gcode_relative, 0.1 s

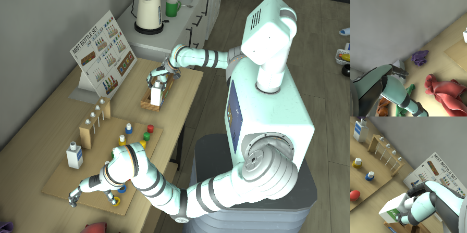R 294 -478 961, 0 1 -100, 96 -29 0, 37, tips 13 13 105, 20 62 105, 6 62 105. L 454 214 1104, 0 0 -100, -100 0 0, 81, tips 13 10 103, 18 -89 104, 3 -89 105. Base. Camera 318 801 1926, -7 -75 -66, -100 2 7

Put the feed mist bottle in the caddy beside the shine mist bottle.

T1 G91 G1 X-5.3 Y-28.0 Z-3.0 A0.0 B0.0 C0.0 S22.0
